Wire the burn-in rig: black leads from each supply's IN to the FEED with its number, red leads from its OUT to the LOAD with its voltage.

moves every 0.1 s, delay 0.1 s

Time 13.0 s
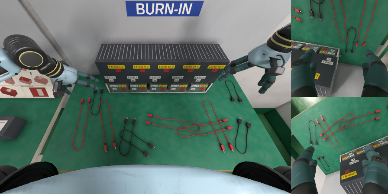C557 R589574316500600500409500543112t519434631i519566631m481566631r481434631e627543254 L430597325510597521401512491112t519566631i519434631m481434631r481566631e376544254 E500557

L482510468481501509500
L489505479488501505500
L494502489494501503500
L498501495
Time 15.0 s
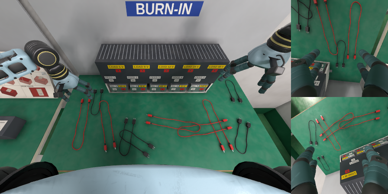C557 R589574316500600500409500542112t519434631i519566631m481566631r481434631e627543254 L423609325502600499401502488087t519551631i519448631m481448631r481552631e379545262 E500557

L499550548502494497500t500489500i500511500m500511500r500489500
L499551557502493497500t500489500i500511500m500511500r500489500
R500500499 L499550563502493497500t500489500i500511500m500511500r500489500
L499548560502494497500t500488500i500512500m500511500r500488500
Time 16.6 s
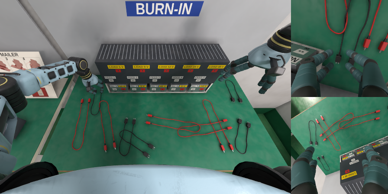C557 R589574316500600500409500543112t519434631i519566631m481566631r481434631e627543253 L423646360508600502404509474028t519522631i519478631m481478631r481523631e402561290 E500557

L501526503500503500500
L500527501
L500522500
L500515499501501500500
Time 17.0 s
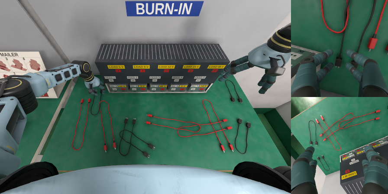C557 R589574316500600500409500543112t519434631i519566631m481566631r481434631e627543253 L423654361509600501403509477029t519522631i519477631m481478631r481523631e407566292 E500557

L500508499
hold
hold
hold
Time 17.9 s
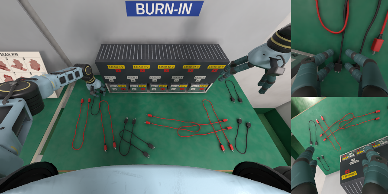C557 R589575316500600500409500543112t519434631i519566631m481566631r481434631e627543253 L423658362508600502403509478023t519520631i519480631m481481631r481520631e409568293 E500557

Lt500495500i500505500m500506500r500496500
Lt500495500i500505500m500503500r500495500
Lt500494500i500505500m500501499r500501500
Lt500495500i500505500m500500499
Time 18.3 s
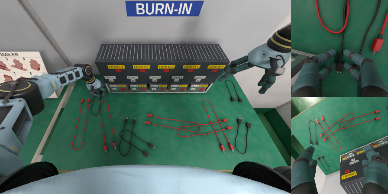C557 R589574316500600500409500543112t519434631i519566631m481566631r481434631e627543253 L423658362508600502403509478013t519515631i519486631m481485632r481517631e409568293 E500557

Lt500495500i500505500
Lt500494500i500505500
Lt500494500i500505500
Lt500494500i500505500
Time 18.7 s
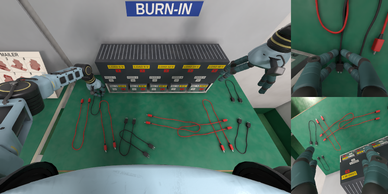C557 R589574316500600500409500543112t519434631i519566631m481566631r481434631e627543254 L423658362508600502403509478002t519509631i519491631m481484631r481518631e409568293 E500557

Lt500494499i500505500
Lt500493499i500507499
Li500508499
Lt500480489i500528483m500527487r500473488
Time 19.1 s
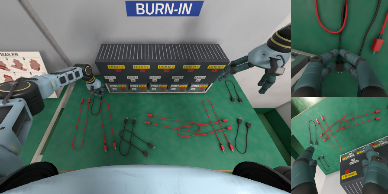C557 R589574316500600500409500542112t519434631i519566631m481566631r481434631e627543254 L423658362508600502403509478000t519506633i519492633m481484631r481518631e409568293 E500557

Lt500465473i500546456m500547464r500453465
Lt500458457i500551430m500552441r500447442
L500499499t500459459i500550432r500448443e502497503
L500496498t500460460
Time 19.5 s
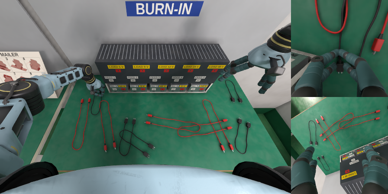C557 R589575316500600500409500543112t519434631i519566631m481566631r481434631e627543253 L423658362509600502403509478000t519503631i519495632m481488630r481515630e409568293 E500557

L500490499t500460461m500550442
L499483499i500549433
L500478498
L500474498
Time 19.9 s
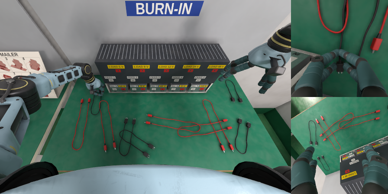C557 R589574316500600500409500542112t519434631i519566631m481566631r481434631e627543253 L423655362509600502403509478000t519504630i519495632m481488630r481515630e408566292 E500557

L499477498
L500485499
hold
hold
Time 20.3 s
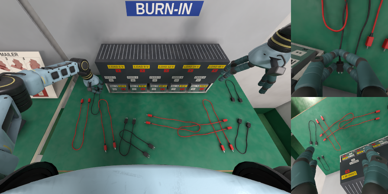C557 R589574316500600500409500543112t519434631i519566631m481566631r481434631e627543253 L423648362509600502403509478000t519504630i519495632m481488630r481515630e405562291 E500557

hold
L498498485500501501500
L498498469500503501500
L499498450501505502500
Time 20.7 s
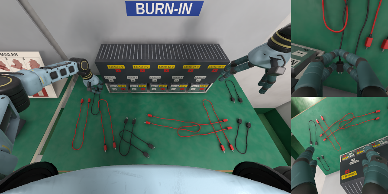C557 R589574316500600500409500542112t519434631i519566631m481566631r481434631e627543253 L423648360508600502403508478000t519504630i519495632m481488630r481515630e404561291 E500557

L503498438501508502500e461484466
L510498435501509502500
L517499440501509501500
L524499451501509501500
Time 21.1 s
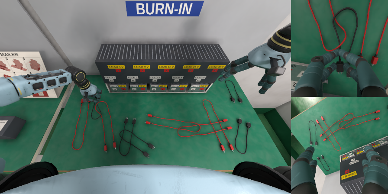C557 R589574316500600500409500543112t519434631i519566631m481566631r481434631e627543253 L424647342506600504401506486000t519504630i519495632m481488630r481515630e391557281 E500557

L531498464501508501500
L539497478500508501500
L545496489500507501500
L545496498501507501500e519499524
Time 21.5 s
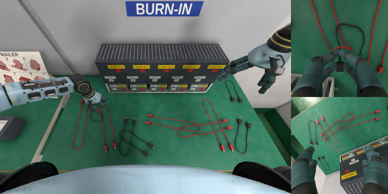C557 R589574316500600500409500543112t519434631i519566631m481566631r481434631e627543254 L435647331505600505400505496000t519504630i519495632m481488630r481515630e387555276 E500557

L541498506501506501500
L530502519501505501500
L520505530501504501500
L511507535
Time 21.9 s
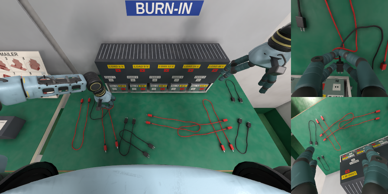C557 R589574316500600500409500543112t519434631i519566631m481566631r481434631e627543254 L447646334503600505400503502000t519504630i519495632m481488630r481515630e394555284 E500557

L506507533
L502504522
hold
L499500503
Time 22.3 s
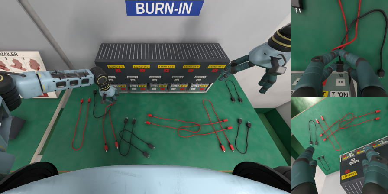C557 R589574316500600500409500543112t519434631i519566631m481566631r481434631e627543253 L449648343503600505400503504000t519504630i519495632m481488630r481515630e401558290 E500557

hold
hold
hold
hold
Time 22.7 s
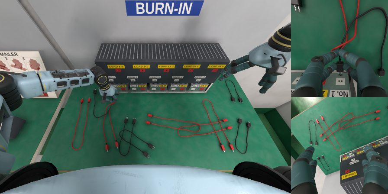C557 R589574316500600500409500543112t519434631i519566631m481566631r481434631e627543253 L449648344503600506400503504000t519504630i519495632m481488630r481515630e402558290 E500557

hold
hold
L499500509500500499500
L499500518
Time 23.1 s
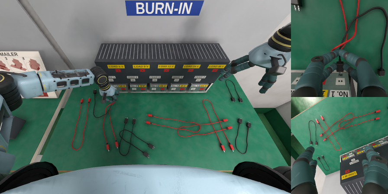C557 R589574316500600500409500542112t519434631i519566631m481566631r481434631e627543253 L449648344503600506400503504000t519504630i519495632m481488630r481515630e402558290 E500557

L499500521
L500500517501500499500
L500499512
L500499508
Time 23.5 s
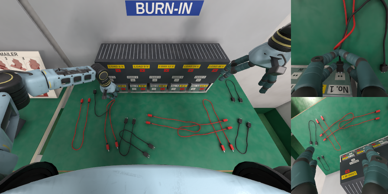C557 R589574316500600500409500543112t519434631i519566631m481566631r481434631e627543253 L449649350504600506400504504000t519504630i519495632m481488630r481515630e405559292 E500557

L499499507
L499499507
L500499507501501500500
L500499508502500500500
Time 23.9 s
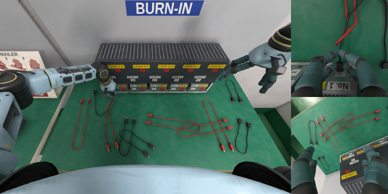C557 R589574316500600500409500543112t519434631i519566631m481566631r481434631e627543253 L449648353504600506400504504000t519504630i519495632m481488630r481515630e407560293 E500557

L500498509504500500500
L500498511505500500500
L499498514506500500500
L499499515505500500500e506498504
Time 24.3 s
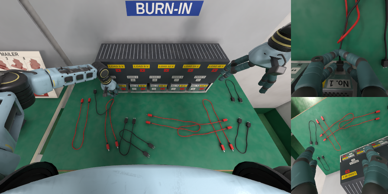C557 R589574316500600500409500543112t519434631i519566631m481566631r481434631e627543254 L449648356504600509400504505000t519504630i519495632m481488630r481515630e407560295 E500557

Lt499460462
L499499511
L499499507
L499499504
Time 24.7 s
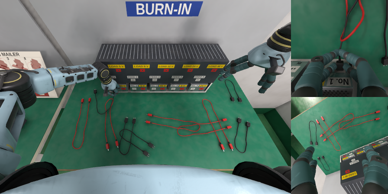C557 R589574317500600500409500543112t519434631i519566631m481566631r481434631e627543256 L449649358504599511400503505000t519503630i519495632m481488630r481515630e408560296 E500557

hold
hold
hold
hold
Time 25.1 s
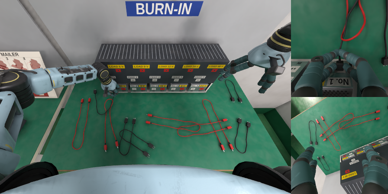C557 R589574317500600500409500543112t519434631i519566631m481566631r481434631e627543255 L449649357504599512400503505000t519503630i519495632m481488630r481515630e407560295 E500557

L500499502
L500499499t499461463i500549434m500550443r500449445
L500499498t499470476i500543456m500544462r500455463
Lt500496494i500517486m500518490r500480490
Lt500516500i500486498m500493500r500504500
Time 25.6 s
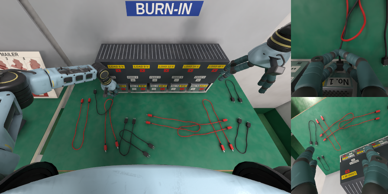C557 R589574316500600500409500543112t519434631i519566631m481566631r481434631e627543254 L449649356504599512400503504000t519504630i519495632m481488630r481515630e407559294 E500557

Lt500519501i500481500m500490501r500508501
Lt499519502i500478501m500489501r500508501
Lt500508502i500486502m500493501r500507501
Lt500501500i500496500m500497500r500502500
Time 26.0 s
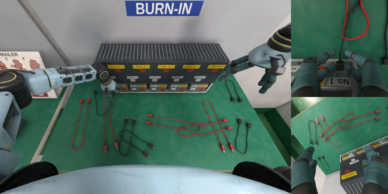C557 R589574316500600500409500543112t519434631i519566631m481566631r481434631e627543253 L449648356504599513400504505025t519522631i519481630m481479631r481521631e406559293 E500557

L499498498t500498500i500501500m500501500
L499489493i500502500m500501500r500499500
L499479486r500499500
L499473475
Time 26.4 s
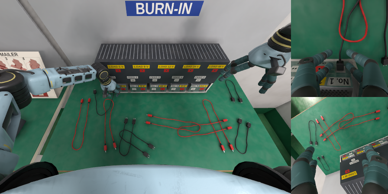C557 R589574316500600500409500543112t519434631i519566631m481566631r481434631e627543253 L449648355504599513400504505030t519523631i519477631m481477631r481524631e406559293 E500557

L496474466
L489481461499498500500
L481489460498496500500
L472497464497494500500e474492475
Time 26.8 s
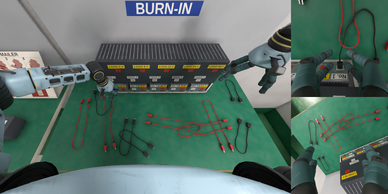C557 R589574316499600500409500543112t519434631i519566631m481566631r481434631e627543253 L448640346504599513400503504029t519523631i519477631m481478631r481523631e398554288 E500557

L466502469496493501500
L463505479496492501500
L462507489496492501500
L463507504496492501500
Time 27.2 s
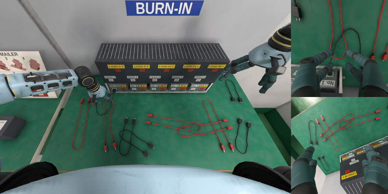C557 R589574316500600500409500542112t519434631i519566631m481566631r481434631e627543254 L438639336503599510400503497029t519523631i519477631m481478631r481523631e390552279 E500557

L463507518496491501500
L463507534496490501500
L464507546496488501500
L466509552496488500500
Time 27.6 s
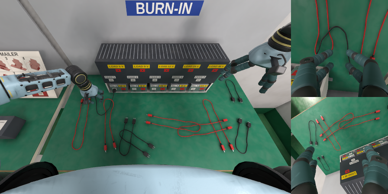C557 R589574316500600500409500543112t519434631i519566631m481566631r481434631e627543254 L426641340501600506401502487029t519523631i519477631m481478631r481523631e389553279 E500557

L469511551496489500500
L476514540497492500500
L484516527499495501500
L491512514500497501500
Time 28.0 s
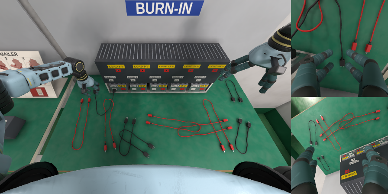C557 R589574316500600500409500542112t519434631i519566631m481566631r481434631e627543253 L416645356501600500403501475029t519523631i519477631m481478631r481523631e399558288 E500557

L496507506
hold
hold
hold
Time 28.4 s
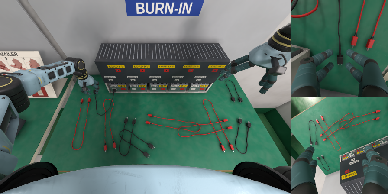C557 R589574316500600500409500543112t519434631i519566631m481566631r481434631e627543253 L413648360500600499404500472029t519523631i519477631m481478631r481523631e404562291 E500557

hold
L500505499
L500510499e508504504
L500517499
L499519499
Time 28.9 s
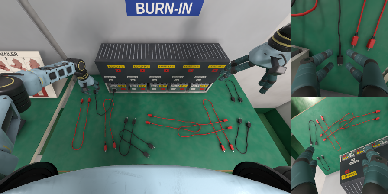C557 R589574316500600500409500542112t519434631i519566631m481566631r481434631e627543253 L413650360500600500404500472029t519523631i519477631m481478631r481523631e404562291 E500557

L499519498501500500500
L500514499
L500510498
hold
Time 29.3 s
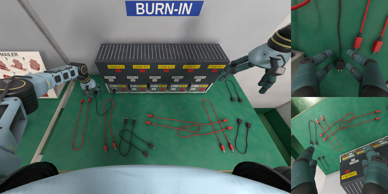C557 R589574316500600500409500543112t519434631i519566631m481566631r481434631e627543253 L413656360500600500404500472029t519523631i519477631m481478631r481523631e407566292 E500557

hold
hold
Lt500495500i500504500m500505500r500495500
hold
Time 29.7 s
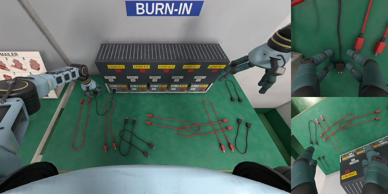C557 R589574316500600500409500543112t519434631i519566631m481566631r481434631e627543253 L413658360500600500404500472029t519522631i519477631m481478631r481523631e408567292 E500557

Lt500495500i500504500m500505500r500495500
Lt500495500i500504500m500505500r500495500
Lt500495500i500504500m500505500r500495500
Lt500495500i500504500m500505500r500495500
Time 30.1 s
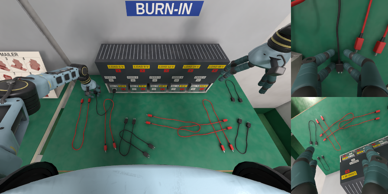C557 R589574316500600500409500543112t519434631i519566631m481566631r481434631e627543253 L413658360500600500404500472017t519516631i519482631m481483631r481517631e408567292 E500557

Lt500495500i500504500m500500499r500500499
Lt500495500i500504500m500500499r500500499
Lt500495500i500504500
Lt500495500i500504500
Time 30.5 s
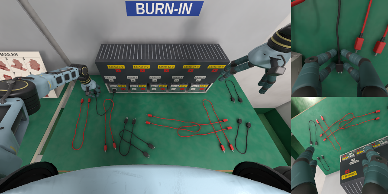C557 R589574316500600500409500543112t519434631i519566631m481566631r481434631e627543253 L413658360500600500404500472007t519510631i519487631m481483631r481517631e408567292 E500557

Lt500495500i500504500
Li500504500
Lt500495500i500499500
L500500499t500497500i500501500
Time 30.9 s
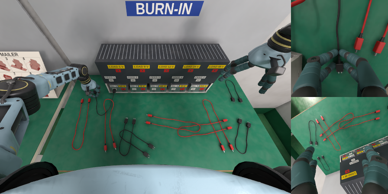C557 R589574316500600500409500542112t519434631i519566631m481566631r481434631e627543253 L413658360500600500404500472000t518506632i519489631m481483631r481517631e408567292 E500557

Lt500481489i500527485m500527487r500473487
Lt500468474i500546460m500547464r500453464
Lt500461460i500551437m500552442r500448443
L499497499t500462462i500551438m500551443r500449444
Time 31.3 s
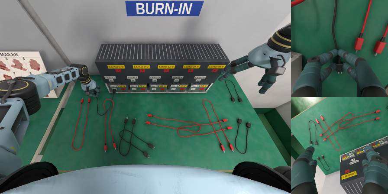C557 R589574316500600500409500543112t519434631i519566631m481566631r481434631e627543253 L413658360500600500404500472000t518503630i519490631m481486630r481514630e408567292 E500557

L499493499t501463463
L499486499t501464465i500549440
L500480498
L500475498
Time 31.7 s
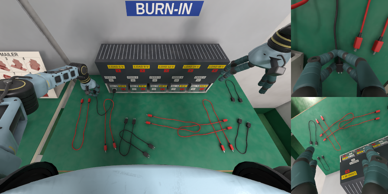C557 R589574316500600500409500543112t519434631i519566631m481566631r481434631e627543253 L413655360500600500404500472000t518501629i519492630m481487630r481514630e407566292 E500557

L500475498
L500481499
L500489499
hold
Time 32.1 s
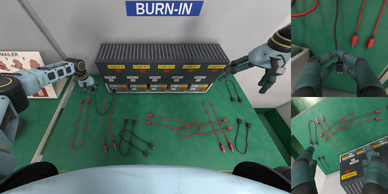C557 R589574316500600500409500543112t519434631i519566631m481566631r481434631e627543253 L413648360500600501404500472000t518501629i519492630m481487630r481514630e403561291 E500557

hold
hold
L509493492500503500500
L519486485501505500500t500465466
L532477475501509500500e481480488
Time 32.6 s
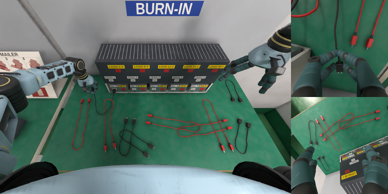C557 R589574316500600500409500542112t519434631i519566631m481566631r481434631e627543253 L414647360500600500404500473000t519501629i519492630m481487630r481514630e403561290 E500557

L541471468502513500500e480475487
L548466463502516500500
L550465462503518500500
L548467465502517500500
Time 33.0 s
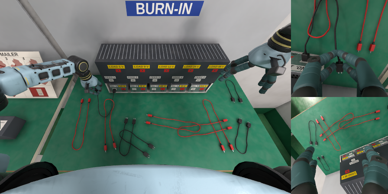C557 R589574316500600500409500543112t519434631i519566631m481566631r481434631e627543253 L426639351500600503401500485000t518500629i519492630m481487630r481514630e396553286 E500557

L543470470502515500500
L538475478501511499500
L532480487501508499500
L526486499500505499500
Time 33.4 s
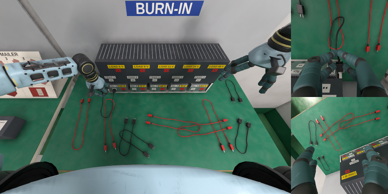C557 R589574316500600500409500542112t519434631i519566631m481566631r481434631e627543254 L440629342500600506400500502000t519500629i519492630m481487630r481514630e393548283 E500557

L520492509
L513497517
L507501520500501500500
L503502515
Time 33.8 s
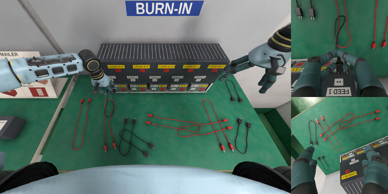C557 R589574316500600500409500543112t519434631i519566631m481566631r481434631e627543254 L448626343501600506400501507000t519500629i519492630m481487630r481514630e397548287 E500557

hold
hold
hold
hold
